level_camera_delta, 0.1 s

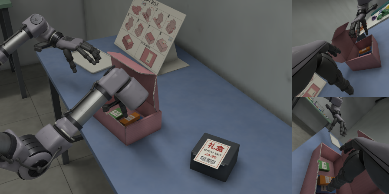R -90 666 1009, -1 89 45, -35 -43 83, 96, tips 15 -12 123, 26 105 124, 5 106 125, -16 106 122, -40 102 103. L -243 653 1239, 49 85 -18, -79 52 33, 96, tips 15 12 123, 26 -106 124, 5 -106 126, -16 -106 122, -40 -101 104. Base. Camera 802, 0 54 84, 100 0 0

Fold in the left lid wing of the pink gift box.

R500501501500500499500t500500500i500500500m500500500r500500500l500500500 L509500539497495499499t500500500i500500500m500500500r500500500l500499500 B500500500
